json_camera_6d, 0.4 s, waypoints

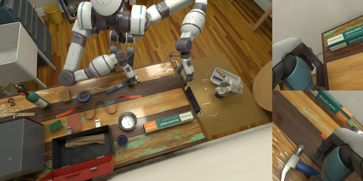R -54 -108 1318, -4 39 92, 52 80 -31, 46, tips 21 25 154, 30 91 155, 6 91 155. L 364 -108 1137, 0 44 90, -53 -76 37, 56, tips 21 -20 153, 30 -96 155, 6 -96 154. Base. Camera 1192, 0 -44 -90
{"right": {"position": [-0.054, -0.108, 1.318], "rotation": [0.855, -0.463, 0.233, 0.516, 0.798, -0.311], "gripper": 0.046, "thumb": [0.021, 0.025, 0.154], "index": [0.030, 0.091, 0.155], "middle": [0.006, 0.091, 0.155]}, "left": {"position": [0.364, -0.108, 1.137], "rotation": [-0.847, 0.477, -0.235, -0.532, -0.761, 0.373], "gripper": 0.056, "thumb": [0.021, -0.020, 0.153], "index": [0.030, -0.096, 0.155], "middle": [0.006, -0.096, 0.154]}, "base": [0.000, 0.000, 0.000]}

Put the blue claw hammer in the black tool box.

{"right": {"position": [-0.050, -0.105, 1.339], "rotation": [0.856, -0.462, 0.234, 0.517, 0.772, -0.369], "gripper": 0.047, "thumb": [0.021, 0.024, 0.154], "index": [0.030, 0.091, 0.155], "middle": [0.006, 0.091, 0.155]}, "left": {"position": [0.365, -0.108, 1.137], "rotation": [-0.847, 0.477, -0.235, -0.532, -0.761, 0.373], "gripper": 0.056, "thumb": [0.021, -0.020, 0.153], "index": [0.030, -0.096, 0.155], "middle": [0.006, -0.096, 0.154]}, "base": [0.000, 0.000, 0.000]}
